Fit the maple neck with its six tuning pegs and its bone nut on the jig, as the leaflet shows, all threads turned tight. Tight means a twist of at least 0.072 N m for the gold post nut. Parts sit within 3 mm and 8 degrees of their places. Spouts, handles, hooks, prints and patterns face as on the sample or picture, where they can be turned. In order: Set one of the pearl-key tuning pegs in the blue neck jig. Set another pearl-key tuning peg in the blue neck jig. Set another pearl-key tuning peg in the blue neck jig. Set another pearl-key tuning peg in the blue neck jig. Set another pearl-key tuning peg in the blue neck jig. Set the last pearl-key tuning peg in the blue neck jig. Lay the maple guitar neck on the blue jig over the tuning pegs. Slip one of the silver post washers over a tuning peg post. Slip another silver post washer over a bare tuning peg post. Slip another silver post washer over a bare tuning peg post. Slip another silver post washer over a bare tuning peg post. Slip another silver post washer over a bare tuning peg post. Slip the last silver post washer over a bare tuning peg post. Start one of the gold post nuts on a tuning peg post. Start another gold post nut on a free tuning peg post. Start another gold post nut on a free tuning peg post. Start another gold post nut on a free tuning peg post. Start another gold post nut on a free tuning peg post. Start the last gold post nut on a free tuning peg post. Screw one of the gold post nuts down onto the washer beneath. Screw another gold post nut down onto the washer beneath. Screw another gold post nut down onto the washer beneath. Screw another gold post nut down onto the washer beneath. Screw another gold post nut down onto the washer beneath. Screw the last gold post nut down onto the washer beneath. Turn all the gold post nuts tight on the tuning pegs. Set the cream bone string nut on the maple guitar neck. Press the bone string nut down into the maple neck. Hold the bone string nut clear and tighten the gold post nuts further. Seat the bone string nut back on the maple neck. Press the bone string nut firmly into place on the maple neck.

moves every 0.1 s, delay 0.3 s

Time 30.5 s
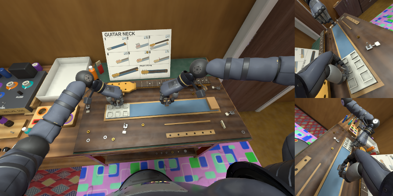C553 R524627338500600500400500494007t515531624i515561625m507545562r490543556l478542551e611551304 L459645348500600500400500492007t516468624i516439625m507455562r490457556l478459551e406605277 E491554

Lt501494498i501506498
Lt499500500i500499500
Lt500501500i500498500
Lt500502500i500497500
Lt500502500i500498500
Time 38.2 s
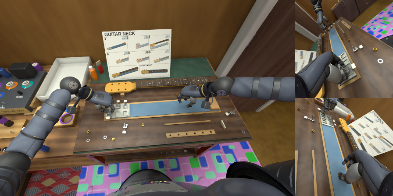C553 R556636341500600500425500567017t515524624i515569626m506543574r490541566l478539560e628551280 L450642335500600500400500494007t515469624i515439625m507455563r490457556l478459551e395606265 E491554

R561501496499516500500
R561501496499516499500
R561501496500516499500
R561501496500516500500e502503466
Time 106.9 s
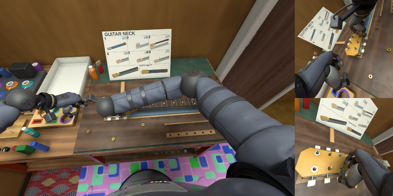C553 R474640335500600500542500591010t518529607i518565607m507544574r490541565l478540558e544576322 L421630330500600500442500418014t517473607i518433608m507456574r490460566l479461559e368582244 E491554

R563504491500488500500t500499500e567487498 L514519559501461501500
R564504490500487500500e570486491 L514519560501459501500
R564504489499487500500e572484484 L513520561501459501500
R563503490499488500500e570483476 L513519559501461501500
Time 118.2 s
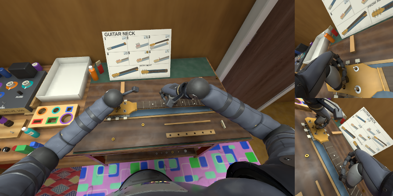C553 R524627338500600500444500583003t518533607i519558609m507544565r490542557l478541552e607600282 L458644347500600500548500412003t518467606i519442608m507456564r490458557l478459552e412614271 E491554

Lt500502500i500498500
Lt500503500i500497500
Lt500504500i499493500m500500502r500501502l500501501
Lt500502500i499495500m500501506r500501504l500501504
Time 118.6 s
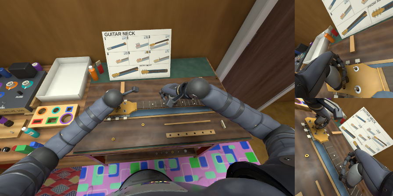C553 R524627338500600500444500583003t518533607i519558609m507544565r490542557l478541552e607600282 L458644347500600500548500412004t518468606i519442608m507456564r490458557l478459552e412614271 E491554

Lr500501504
Lm500500504r500501504l501501504
Lm499500503r500501503
Lm499500503r500501503l501501502
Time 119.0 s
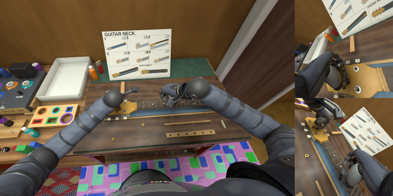C553 R524627338500600500444500583003t518533607i519558609m507544565r490542557l478541552e607600282 L458644347500600500548500412010t518471606i518435608m507457569r490459561l478460555e412614271 E491554

L500498500m500500503r500500502l500500502
L500493500r500500502
R497502500 L498487499500501500500
R491503499 L495482497500504500500
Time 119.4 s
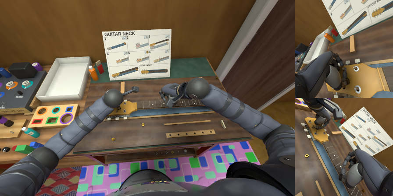C553 R524627338500600500444500583003t518533607i519558609m507544565r490542557l478541552e607600282 L458644347500600500548500412010t518471606i518435608m506457573r490460564l479461558e412613271 E491554

R480505498 L489479494500510500500t500502500i500498500
R467507498 L482478490499517500500e467486492
R455508498 L472480485499524500500e453480481
R445510497 L464484481500531499500e443474469
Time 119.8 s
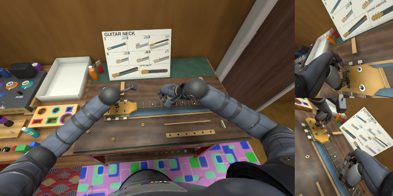C553 R518628337500600500444500583003t518533607i519558609m507544565r490542557l478541552e603602283 L455635345500600500538500408012t518472606i518434608m507457574r490460566l478461559e408611271 E491554

R440511496 L460490477500536499500t499500500e439467458
R439511496 L458495475500538499500
R440511496 L459498476499538499500
R440512496 L462500478499536500500
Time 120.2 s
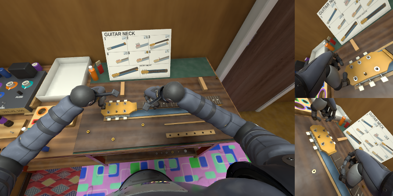C553 R498632337500600500444500583003t518533607i519558609m507544565r490542557l478541552e584611291 L442629338499600500499500400013t518473606i518433608m507457574r490460566l478461559e385601259 E491554

R444511497 L467500482500530499500
R451509498 L473501486501524499500
R463507498e468498503 L480501490500518499500
R476506498e480497503 L487501493500512500500
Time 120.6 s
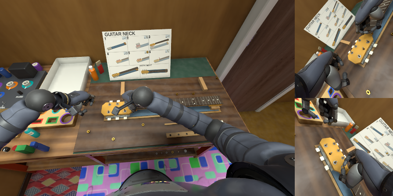C553 R473636336500600500444500583003t518533607i519558609m507544565r490542557l478541552e560614295 L426628329499600500450499413013t517473606i518433608m507457574r490460566l478461559e368583243 E491554

R488503500 L494500497500506500500
R496502500
hold
L500502499
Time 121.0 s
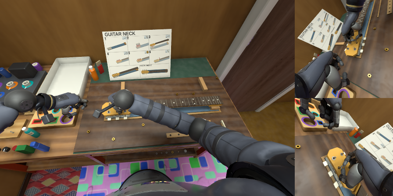C553 R461638335500600500444500583003t518533607i519558609m507544565r490542557l478541552e550614296 L420628326500600501434500425013t517473606i518433608m507457574r490460566l478461559e366577239 E491554

hold
hold
hold
hold
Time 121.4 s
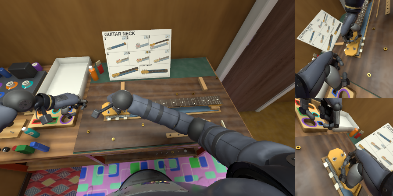C553 R460638335500600500444500583003t518533607i519558609m507544565r490542557l478541552e550614296 L420628326500600500434500425013t517473606i518433608m507457574r490460566l478461559e365577239 E491554

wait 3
R501504501
R501508501 L501501500
R501510501
R500510500
R500511500
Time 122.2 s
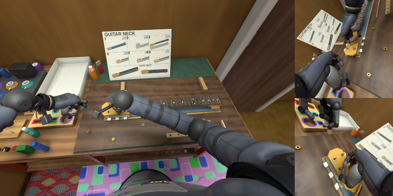C553 R461640335500600500444500583003t518533607i519558609m507544565r490542557l478541552e550614295 L420628326500600500434500425013t517473606i518433608m507457574r490460566l478461559e365577239 E491554

R500510500
R500507500
hold
hold
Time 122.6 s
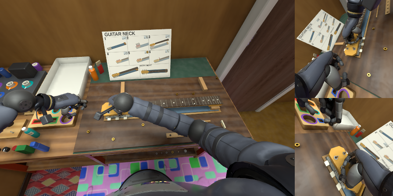C553 R461644336500600500444500583003t518533607i519558609m507544565r490542557l478541552e550615294 L420628326500600500434500425013t517473606i518433608m507457574r490460566l478461559e365577239 E491554

hold
Rt500502499i500497498
Rt499500500i500499500
R500500500t500498500i500502500
Rt500497500i500503500
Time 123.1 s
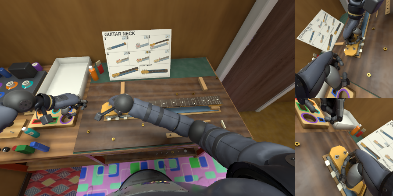C553 R461644336500600500444500583003t518533607i519558609m507544565r490542557l478541552e550615294 L420628326500600500434500425013t517473606i518433608m507457574r490460566l478461559e365577239 E491554

Rt500495500i499507500m500500501r500500501l500500501
Rt500498500m500499505r500499504l501499504
Rm500500506l500499503
Ri499501499m500500506l500500503
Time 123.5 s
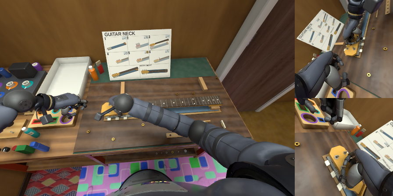C553 R461644336500600500444500583008t518530607i519561609m507544565r490542557l478541552e550615294 L420628326500600500434500425013t517473606i518433608m507457574r490460566l478461559e365577239 E491554

Rm500500504r500500502l500500503
Rm500500503r500500502l500500502
R501498500r500500502l500500502
R501493500r500500502l501500501
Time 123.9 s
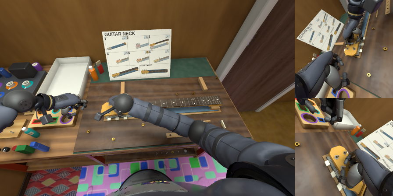C553 R461644336500600500444500583010t518529607i518565608m507543572r490541561l478540557e550615294 L420628326500600500434500425013t517473606i518433608m507457574r490460566l478461559e365577239 E491554

R500486500r500500502
R499478500l501499501
R500476500r500499501
R500481500r500499501
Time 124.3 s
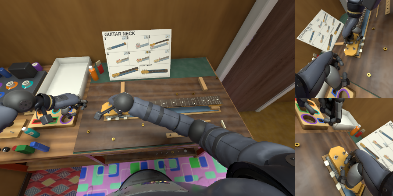C553 R461641336500600500444500583010t518529607i517565608m507544574r490541564l479540558e550614295 L420628326500600500434500425013t517473606i518433608m507457574r490460566l478461559e365577239 E491554

R500490500r500499501
R500496500
hold
hold
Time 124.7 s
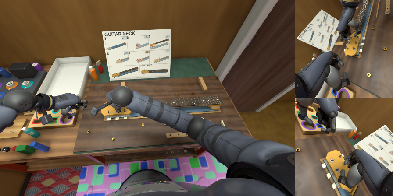C553 R461632336500600500444500583010t518529607i517565608m507544574r490540566l479539559e548612297 L420628326500600500434500425013t517473606i518433608m507457574r490460566l478461559e365577239 E491554

hold
Lt500501501i499499502
Lt501507509i498491510
Lt501520517i497477516
Lt501529516i499469513
Lt498530507i500476505
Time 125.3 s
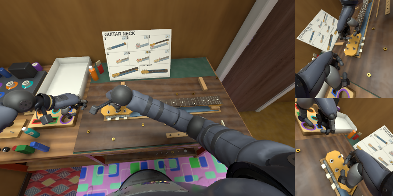C553 R461632336500600500444500583010t518529607i517565608m507544574r490540566l479539559e548612297 L420628326500600500434500425016t517475609i516430612m507457574r490460566l478461559e365577239 E491554

Li501486498
Lt497510498
hold
hold
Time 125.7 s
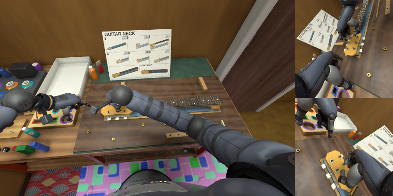C553 R461632336500600500444500583010t518529607i517565608m507544574r490540566l479539559e548612297 L420628326500600500434500425067t517508624i515397625m507457574r490460566l478461559e365577239 E491554

hold
Rt500499501i500501502
Rt500493509i498509511
Rt501480517i497524517
Rt501467515i498532513
Rt499469507i500526505
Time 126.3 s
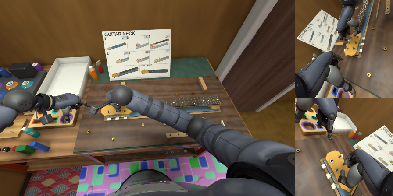C553 R461632336500600500444500583014t518527610i517568612m507544574r490540566l479539559e548612297 L420628326500600500434500425070t515512623i515399625m507457574r490460566l478461559e365577239 E491554

Rt497480500i501515499
Rt497491498i501506498
Ri500503499
hold
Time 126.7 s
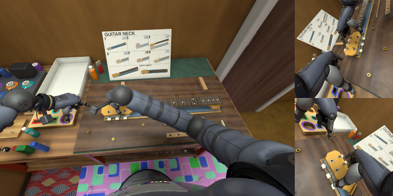C553 R461632336500600500444500583067t517491624i515603625m507544574r490540566l479539559e548612297 L420628326500600500434500425070t515512623i515399625m507457574r490460566l478461559e365577239 E491554

hold
R505501502500498500500t500508501i500497501 L500502498500499500500t500497501i500502500
R510501504500495500500t500516502i500488502 L501503497500498500500t500489501i500511500
R518501508500491500500t500516501 L501504497500497500500t500489501
R525502511500486500500t500512500i500487500 L501504498500497500500t500488500i500507499
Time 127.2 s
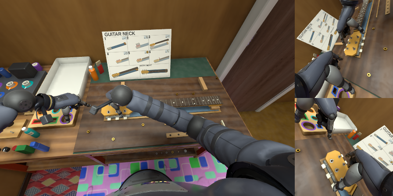C553 R461632336500600500444500583071t515489623i515606624m507544574r490540566l479539559e549612297 L420628326500600500434500424070t515512623i515399625m507457574r490460566l478461559e365577239 E491554

R534503515500481500500t500511500i500489500 L502506496500495500500t500488500i500509499
R541503518499477500500t500513500i500489500 L502508494500493500500t500487500i500512500
R546503520499474500500t500514500i500488500 L502509493500492500500t500487500i500512500
R549503521500472500500i500489500 L503508493500491500500t500489500i500512500
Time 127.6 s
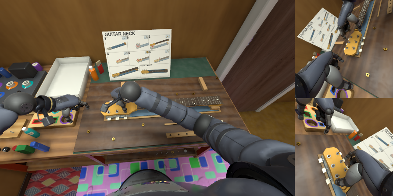C553 R470633339500600500431500572045t516507625i515590625m507544574r490540566l479539559e562610299 L420630325500600500438500422050t515498624i515411625m507457574r490460566l478461559e365577238 E491554

R551503522500471500500t500509500i500488500 L503510491500490500500t500490500i500512500
R552503522499471501500t500504500i500491500 L503511490500489500500t500491500i500507500
R552503522499471501500t500503499i500495499m500500499r500500499 L503513489500487500500t500491500i500505500
R551503522500470500500t500501500i500497500m499500500r500500501 L503513489500486500500t500500499i500504499
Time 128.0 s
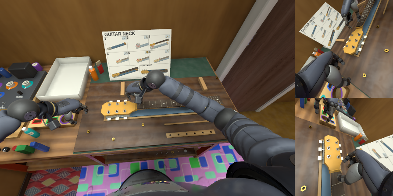C553 R490634348501600500409501541023t515521625i515575626m507544574r490540566l479539559e581602302 L421633322500600500448500414027t515483624i515427625m507457574r490460566l478461559e365577234 E491554

R550503522500470500500t500501500i500497500r500500501 L503513490500487500500t501496499i501509498m500500497r500499498l500500498
R550503522500470500500t500505499i501494499m500500499r500501498l500500498 L503512491500488500500t500501500i499500500m499500500r500500501l500500501
R550503522500471500500t500501500i500499500m500500501r500501500l500500501 L503511491500490500500t500495500i500502500m499500500r499500500l501500500
R549504522500471500500t500505499i500496499m500500499r500500499l500500499 L502510492500491501500t500499501i499497501m500500502r500500501l501500501
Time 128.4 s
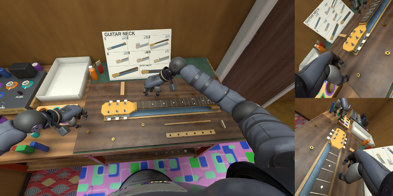C553 R512635357500600500400500499016t516525624i515568625m506544573r490540566l479539559e590594304 L422638317500600500466500406016t515476624i515434625m507457574r490460566l478461559e365579231 E491554

R546506520500473500500t499500501i499501501m500500501r500500501l500500501 L502509493500491501500t500499500i500501500
R541509517500476500500t500502500i500497500 L502508493500492500500t501495499i501506499m500500498r500500498l500500498
R532515514500481499500t500498500i500501500 L502506495500494500500t500499500i500499500m500499501r500500501l500500501
R523519510501486499500t500499500i500501500 L501504496500496500500r500500501l500500501
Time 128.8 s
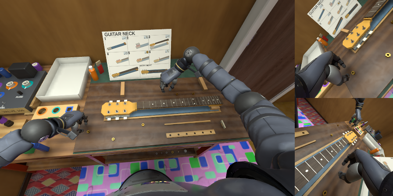C553 R534636366499600500409499458010t516529624i516564625m506543573r490540565l479539559e587587310 L423642313500600500480500402012t515473624i515435625m506457574r490460566l479461559e367582228 E491554

R513519505501492499500 L501504497500497500500
R505515502500496499500 L500504498500497500500
R501509500
R500504500
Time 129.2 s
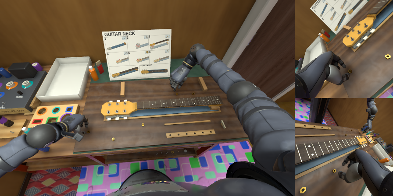C553 R547642371499600500423499436011t515528624i516565625m506543574r490541566l478539559e580583315 L424644311500600500489500401012t515472624i515435625m506456575r490460566l479461560e368584227 E491554

L500501499
hold
hold
hold
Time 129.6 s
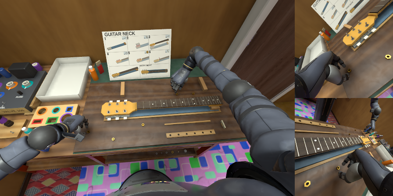C553 R547645371500600499424499435012t515528624i516565625m506543574r490541566l478539559e578584316 L424645311500600500491500400012t515472624i515435625m506456575r490460566l479461560e368585227 E491554

R500504499500501500500 L501504501
R499508498 L502507501
R499512496500501500500 L502511502
R499514496500502500500 L503514502
R500513498 L502513501
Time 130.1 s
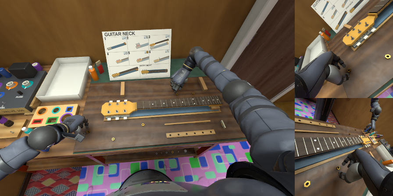C553 R547645371500600499423499436012t515528624i516565625m506543574r490541566l478539559e578584316 L424646311500600500491500400012t515472624i515435625m506456575r490460566l479461560e369586227 E491554

R500509499t500504500i500496500 L500509500t500496500i500503500
R499506500t500505500i500495500 L500505500t500495500i500504500
Rt500505500i500495500 L500503500500499500500t500495500i500504500
Rt500504500i500495500 Lt499496500i500504500
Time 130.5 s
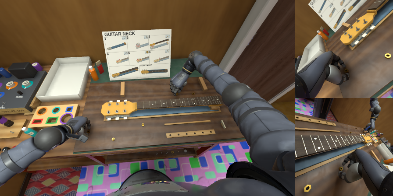C553 R547650370500600499422499437011t515528624i516565625m506543574r490541566l478539559e577586315 L425650312500600500491500400012t515472624i515435625m506456575r490460566l479461560e370589227 E491554

R501501500t500504500i501495500 Lt499496500i500504500
Rt500504500i501494500 Lt500496500i501505500
Rt500502499i500497499 Li500505500
Rt500507498i501493497m500500498r500500499l501500499 Lt501497499i501504499m500500499r500500499
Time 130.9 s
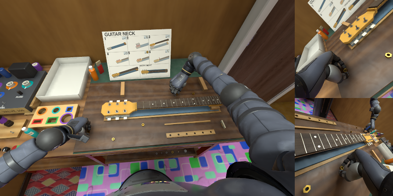C553 R546651370500600499422499437003t515533624i516559626m506543574r490541566l478539559e577586315 L425651312500600500491500400004t515466624i515439625m506456575r490460566l479461560e371590227 E491554

Rt501511496i502489495m500500497r500500497l501500497 Lt501492497i501508497m500500497r500500497l500500498
Rt501512496m500500497 Lt501489496i502511495
Rt501512496m500500497r500500497l501500497 Lm500500497r500500497l501500497
R500500500i501489497m500500497r500500497l501500498 Lt501488496i502511496m500500497r500500497
